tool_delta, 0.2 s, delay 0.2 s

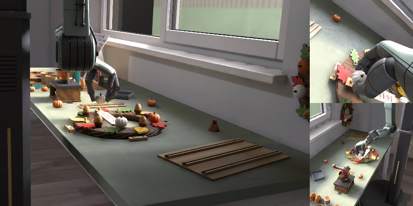R -180 295 1495, 1 100 0, 96 0 28, 30, tips 19 29 149, 31 77 151, 7 78 150, -13 51 68. Base. Camera 380, 1 20 98, 100 -5 0

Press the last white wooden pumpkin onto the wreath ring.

R502496513501500500485t501519495i498490497m501491497r500499501 B500500500
